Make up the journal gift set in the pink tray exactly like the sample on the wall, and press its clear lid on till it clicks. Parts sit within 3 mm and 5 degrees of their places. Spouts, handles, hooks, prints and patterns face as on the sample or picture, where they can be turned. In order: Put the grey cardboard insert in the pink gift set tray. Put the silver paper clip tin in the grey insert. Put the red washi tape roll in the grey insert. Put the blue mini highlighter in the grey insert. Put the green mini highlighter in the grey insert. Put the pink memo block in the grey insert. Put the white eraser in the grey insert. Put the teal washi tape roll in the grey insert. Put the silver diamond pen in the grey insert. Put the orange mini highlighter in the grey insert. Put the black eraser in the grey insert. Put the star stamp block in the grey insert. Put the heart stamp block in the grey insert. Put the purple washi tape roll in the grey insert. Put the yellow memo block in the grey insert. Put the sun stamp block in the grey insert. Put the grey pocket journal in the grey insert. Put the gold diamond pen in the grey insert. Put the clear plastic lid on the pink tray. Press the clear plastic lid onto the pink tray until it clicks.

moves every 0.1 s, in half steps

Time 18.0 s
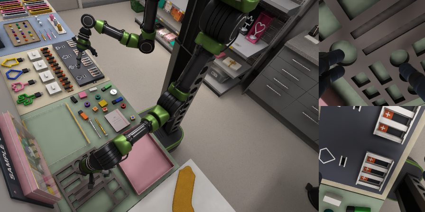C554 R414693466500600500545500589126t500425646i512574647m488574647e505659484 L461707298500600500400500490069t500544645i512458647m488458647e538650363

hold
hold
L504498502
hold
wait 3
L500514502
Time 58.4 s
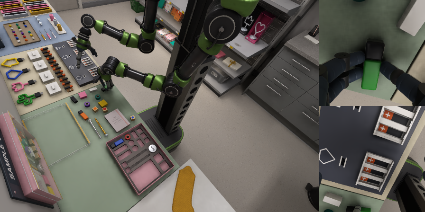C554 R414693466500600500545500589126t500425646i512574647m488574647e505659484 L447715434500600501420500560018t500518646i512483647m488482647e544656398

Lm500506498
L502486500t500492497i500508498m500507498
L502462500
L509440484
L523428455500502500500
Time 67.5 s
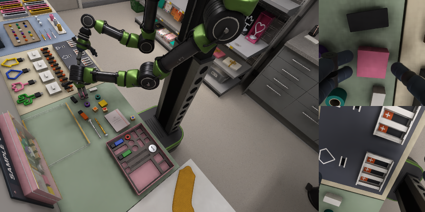C554 R414693466500600500545500589126t500425646i512574647m488574647e505659484 L416714413500600500445500583049t500534645i512468647m488467647e511642394

hold
hold
hold
Lt500496500i500505500m500504500
Lt500495500m500505500
Lt500495500i500506500m500505500
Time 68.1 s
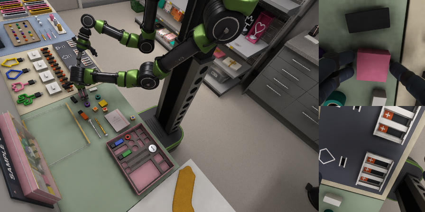C554 R414693466500600500545500589126t500425646i512574647m488574647e505659484 L416715413500600500445500583043t500531645i512471647m488471647e511642394

Lt500495500i500506500m500505500
Lt500495500i500506500m500505500
Lt500500501i500501500m500505500
Lt500498499i500502499m500501499
Lt500494498i500505498m500503499
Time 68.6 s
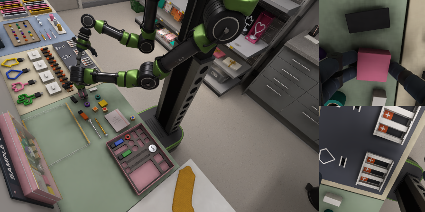C554 R414693466500600500545500589126t500425646i512574647m488574647e505659484 L416715413500600500445500583038t500529646i512474647m488474647e511642394

Lt500491497i500507498m500505498
Lt500491497i500507498m500506498
L502494500t500492498
L502476500i500508498
L506452496500504500500
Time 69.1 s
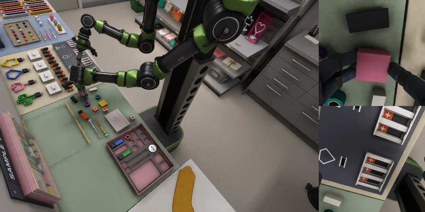C554 R413693466500600500545500589126t500425646i512574647m488574647e505659484 L416713413500600500445500583035t500527645i512475647m488474646e511642394

L527432481500516500500
L556426461500532500500
L590444435498552500500
L617468416498568502500
L631486405493582512500
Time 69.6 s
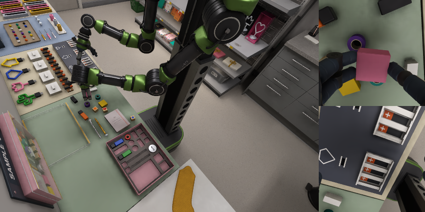C554 R414693466500600500545500589126t500425646i512574647m488574647e505659484 L430702403498600499471501596035t500527645i512475647m488474646e521648391

L633492405491586526500
L625490415484586543500
L616490424477582555500
L612488428469580556500
L610490428459580552500
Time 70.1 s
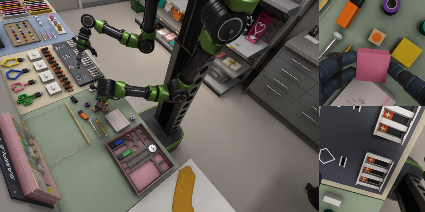C554 R414693466500600500545500589126t500425646i512574647m488574647e505659484 L451701387468595496522512597035t500527645i512475647m488474646e549657388

L612492426448582539500
L615496422438584527500
L615498420431584510500
L617500418428584498500
L617502416425584486500
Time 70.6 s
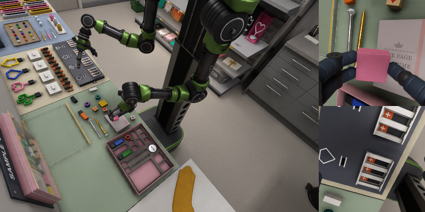C554 R414693466500600500545500589126t500425646i512574647m488574647e505659484 L474699368445582485567555550035t500527645i512475647m488474646e573659394

L619502416425584476500
L619500414428582466500
L621500413432582458500
L621500409443582449500
L621502407455584439500
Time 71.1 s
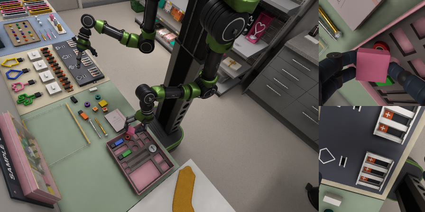C554 R414693466500600500545500589126t500425646i512574647m488574647e505659484 L498700350453585477588543478035t500527645i512475647m488474646e586656401

L621506407476582433500
L617510406496578428500
L615512406516574431500
L611512408529568440500
L605512416528558458500
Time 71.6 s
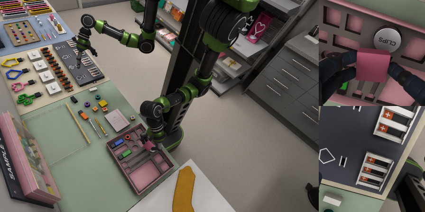C554 R414693466500600500545500589126t500425646i512574647m488574647e505659484 L521702332487599498574508433035t500527645i512475647m488474646e579657404

L594510425519546475500
L573512444509530488500
L552512461
L529510478
hold
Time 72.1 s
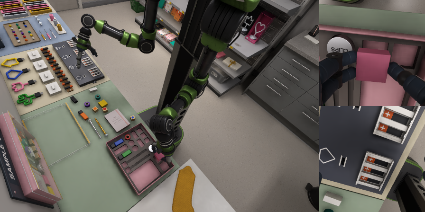C554 R414693466500600500545500589126t500425646i512574647m488574647e505659484 L533704323495600506562508422035t500527645i512475647m488474646e573658404

hold
hold
hold
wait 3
L500498502
hold
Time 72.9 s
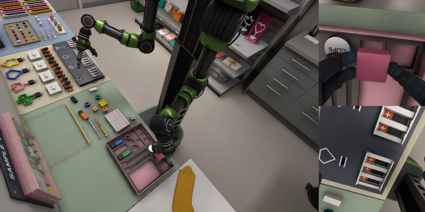C554 R414693466500600500545500589126t500425646i512574647m488574647e505659484 L534705322495600505562507422035t500527645i512475647m488474646e573658404

hold
L502500502
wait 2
L502512502502500500500
L504526502504498500500
L504534502
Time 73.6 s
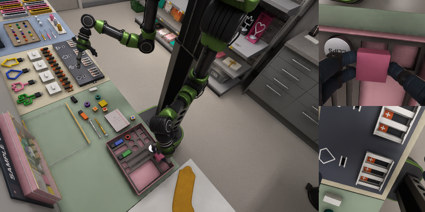C554 R414693466500600500545500589126t500425646i512574647m488574647e505659484 L534706322495600506562508422035t500527645i512475647m488474646e573658404

L504534502504498500500
L502530502
L502524502
L502516502
hold
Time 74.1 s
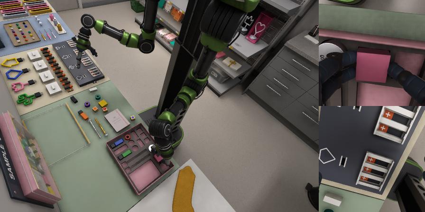C554 R414693466500600500545500589126t500425646i512574647m488574647e505659484 L534712323495600508563509423035t500527645i512475647m488474646e573658404

hold
hold
Lt500496499i500504499m500503499
Lt500499500i500501500m500501500
Lt500502500i500499500m500499500
Li500498500m500498500
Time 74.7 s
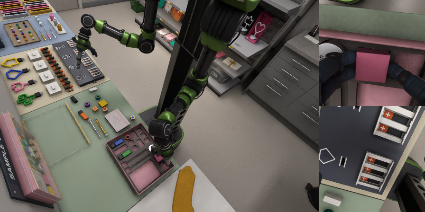C554 R414693466500600500545500589126t500425646i512574647m488574647e505659484 L534712323495600507563509423037t500527645i512473647m488473646e573658404

Lt500502500
hold
L502490500
L502470500t500503501
L489450511500504500500
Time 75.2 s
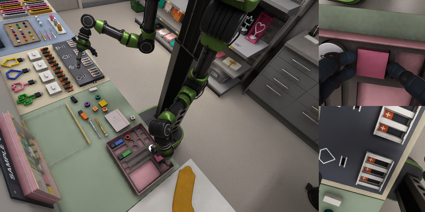C554 R414693466500600500545500589126t500425646i512574647m488574647e505659484 L534712323495600508563509423040t500529644i512472647m488472646e573658404

L468436532500512500500t500501501i500499500
L441444561498524500500m500499500
L413462587498534500500
L396482602498540500500i500499500
L388494610500546500500
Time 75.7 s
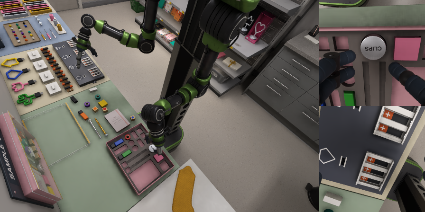C554 R414693466500600500545500589126t500425646i512574647m488574647e505659484 L522702335497600507549507413042t500530646i512471647m488471646e578657403

L386498612500552500500
L383500614500556500500
L383500616498560500500
L383500616498562502500
L383500616498564502500
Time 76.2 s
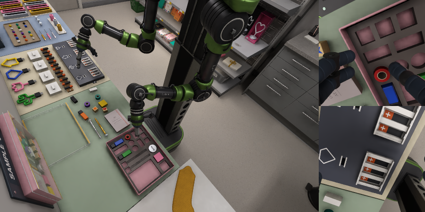C554 R414693466500600500545500589126t500425646i512574647m488574647e505659484 L498701358501600505513505401042t500530646i512471647m488471646e578658395

L383500616500566502500
L383500614500566502500
L383500614500568502500
L383500614500568502500
L383500616498566504500
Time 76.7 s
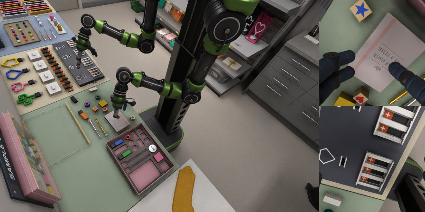C554 R414693466500600500545500589126t500425646i512574647m488574647e505659484 L475702381503600503467504406042t500530646i512471647m488471646e565659392

L383500616498564504500
L383500614500562504500
L381498614500560504500
L381498614500556504500
L384500612500550504500
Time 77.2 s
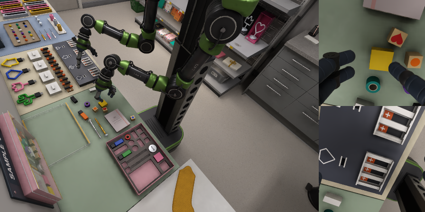C554 R414693466500600500545500589126t500425646i512574647m488574647e505659484 L452702404502600500431501428042t500530646i512471647m488471646e546657396

L388502608500544502500
L398508599500538502500
L413516583502530502500
L436522565502520502500
L458526542
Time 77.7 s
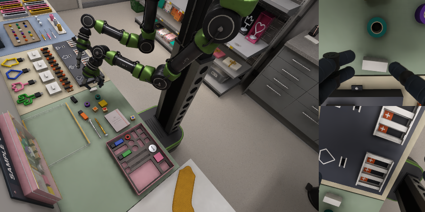C554 R413693466500600500545500589126t500425646i512574647m488574647e505659484 L432704424501600500415501447042t500530646i512471647m488471646e528651405

L477522523
hold
hold
hold
hold
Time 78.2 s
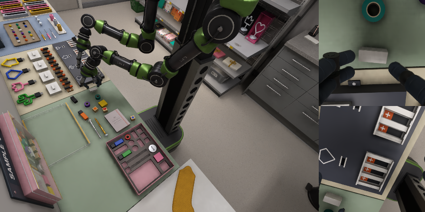C554 R414693466500600500545500589126t500425646i512574647m488574647e505659484 L429707427501600500414501449042t500530646i512471647m488471646e525649406

L502518500500502502500t500504500i500496500m500496501
L500534498t500506500i500494500m500494501
L502546498
L502542498500500502500m500497500
L502528498
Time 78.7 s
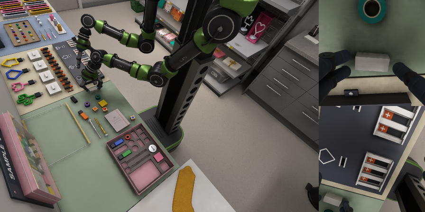C554 R413693466500600500545500589126t500425646i512574647m488574647e505659484 L429713427500600500414500450053t500536646i512465647m488465647e525649406

L502514500t500501500
hold
hold
hold
Lt500496500i500504500m500505500
Lt500495500i500505500
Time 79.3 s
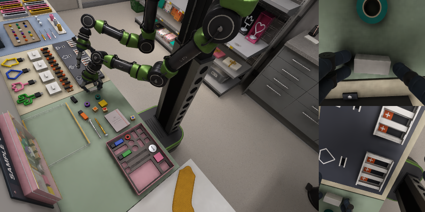C554 R414693466500600500545500589126t500425646i512574647m488574647e505659484 L429715427500600500414500450051t500535646i512467647m488467647e525649406

Lt500495500i500505500m500506500
Lt500495500i500505500m500506500
Lt500495500i500505500m500506500
Lt500499500i500505500m500502500
Lt500497499i500502499m500503499
Lt500494498i500504498m500505498
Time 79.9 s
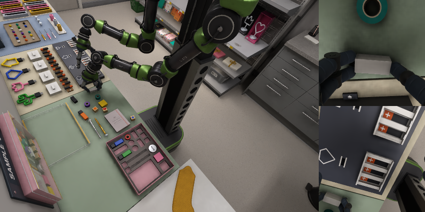C554 R414693466500600500545500589126t500425646i512574647m488574647e505659484 L429715427500600500414500450042t500531646i512472647m488472647e525649406

Lt500490497i500506498m500507498
hold
L502494498m500507498
L502476498i500507499
L506452494502498500500t500492499
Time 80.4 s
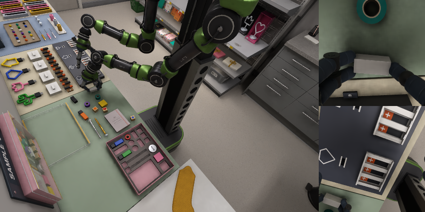C554 R413693466500600500545500589126t500425646i512574647m488574647e505659484 L429714426500600500414500450040t500529645i512472646m488472646e525649406

L525434477502488500500
L551428453500476500500
L581448420500460500500
L604470398500446500500
L619490384500434500500
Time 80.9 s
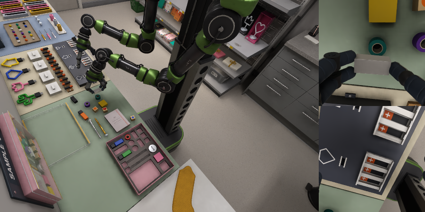C554 R414693466500600500545500589126t500425646i512574647m488574647e505659484 L441703414499600501427500431040t500530645i512472646m488472646e535654401

L623496379500426498500
L623500377500420498500
L623500377500414498500
L625502377498412498500
L625500377498410498500
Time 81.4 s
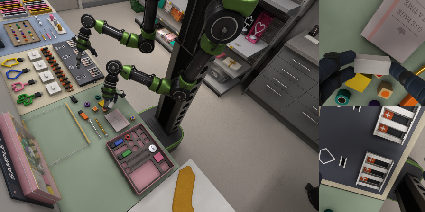C554 R414693466500600500545500589126t500425646i512574647m488574647e505659484 L465703388499600501476501403040t500530645i512472646m488472646e553658394

L625502377498410498500
L625502377500412498500
L625502377498414498500
L625502377498420498500
L623502379498426498500
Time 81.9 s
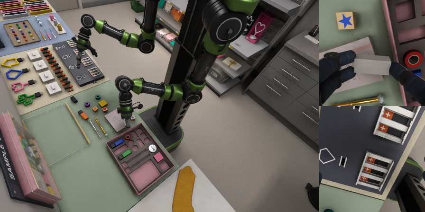C554 R414693466500600500545500589126t500425646i512574647m488574647e505659484 L487703365499600501530501405040t500530645i512472646m488472646e567659392

L619502384500436498500
L604504396498448498500
L589506413498462498500
L568510434498476498500
L547512455
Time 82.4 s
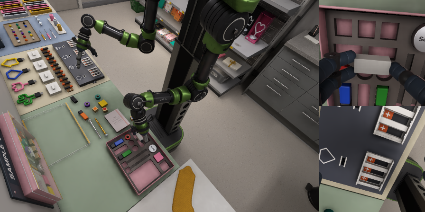C554 R414693466500600500545500589126t500425646i512574647m488574647e505659484 L506704345499600501561501420040t500530645i512472646m488473646e573658396

L527510475
L513506489498498500500
hold
hold
hold
L500512500
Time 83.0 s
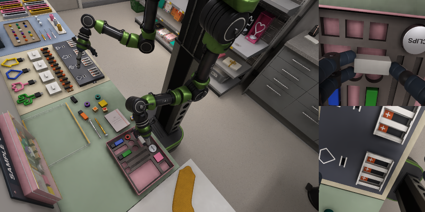C554 R414693466500600500545500589126t500425646i512574647m488574647e505659484 L509705342500600500562501422040t500530645i512472646m488472646e574658397

L500522502502502500500
L500530502
L500530500
L500528500
L502522500
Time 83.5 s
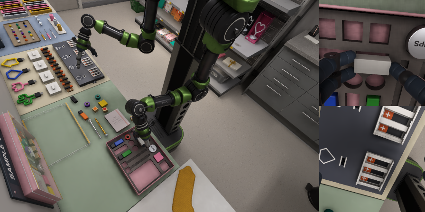C554 R414693466500600500545500589126t500425646i512574647m488574647e505659484 L509711342500600501562501421040t500530645i512472646m488473646e574658397

L502514500
hold
hold
hold
Lt500493498i500505499m500505499
Lt500498500i500502500m500502500
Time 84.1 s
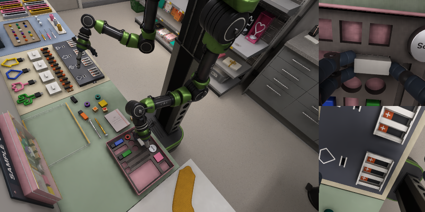C554 R414693466500600500545500589126t500425646i512574647m488574647e505659484 L509713342500600501562501421040t500530645i512472646m488472646e574658397

Lt500501500i500499500m500499500
Lt500502500i500498500m500498500
Lt500503500i500497500m500497500
Lt500502500
L502496500
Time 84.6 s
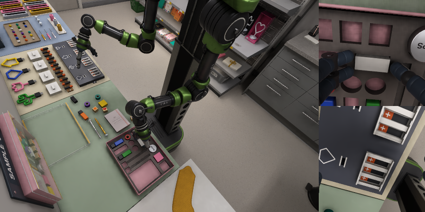C554 R414693466500600500545500589126t500425646i512574647m488574647e505659484 L509713342500600501562501421046t500533645i512469647m488469647e574658397

L502478502
L498456506
L477438525500506502500m500499500
L451436549498512502500
L420452578496520506500
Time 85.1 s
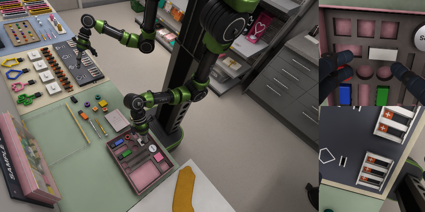C554 R414693466500600500545500589126t500425646i512574647m488574647e505659484 L504703346499600500559501419047t500533645i512468647m488468647e573658396

L400472599496524508500
L388488612497528510500
L383496618498532508500
L381498620500536506500
L381500620500538504500
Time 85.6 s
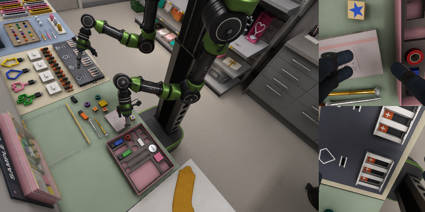C554 R414693466500600500545500589126t500425646i512574647m488574647e505659484 L482701369494600498540501408047t500533645i512468647m488468647e565659392

L381500618502538500500
L381500618502538498500
L379500617502536494500
L379500619503534490500
L381500618500532492500
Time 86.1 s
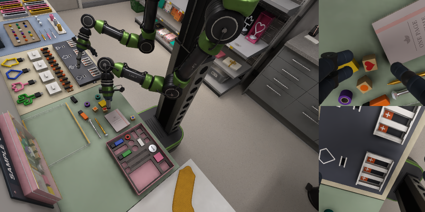C554 R414693466500600500545500589126t500425646i512574647m488574647e505659484 L460701391497600500518500402047t500533645i512468647m488468647e543656395

L388502612500528494500
L402510597500522498500
L421518580502516500500
L445524557
L466524536
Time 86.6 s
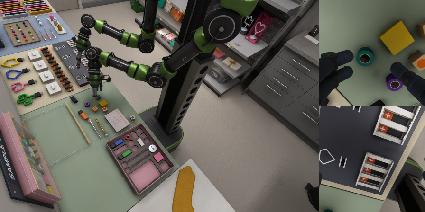C554 R413693466500600500545500589126t500425646i512574647m488574647e505659484 L440705411500600500503500400047t500533645i512468647m488468647e523648404

L483516517
L496508508
hold
hold
hold
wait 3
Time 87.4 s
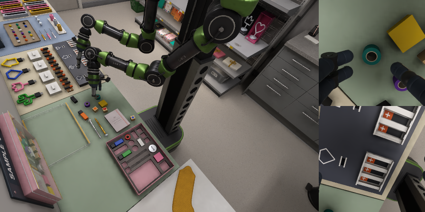C554 R413693466500600500545500589126t500425646i512574647m488574647e505659484 L438706413500600500503500400047t500533645i512468647m488468647e521647405

L502498498
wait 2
L502510498500502500500t500495500i500505500m500505500
L502524498
L504536496t500498500i500501500m500501500
L504540498t500496499i500503499m500503499
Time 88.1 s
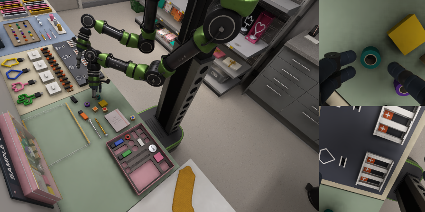C554 R413693466500600500545500589126t500425646i512574647m488574647e505659484 L438710412500600500502500400040t500529645i512472647m488472647e521647405

L504536498t500499500i500501500m500501500
L504528498498500500500t500497500i500503500m500503500
L502516500t500494499i500505499m500505499
Lt500500501i500501500m500501500
L502502500t500502500i500499500
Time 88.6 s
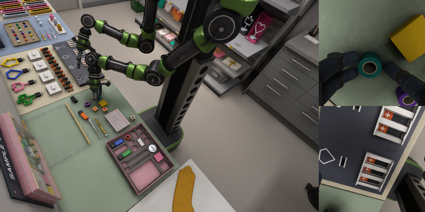C554 R413693466500600500545500589126t500425646i512574647m488574647e505659484 L439715412500600499502499400032t500525645i512476646m488475646e520647405

Lm500498501
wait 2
Lt500496500i500504500m500505500
hold
Lm500505500
Lt500496501i500504501m500505500
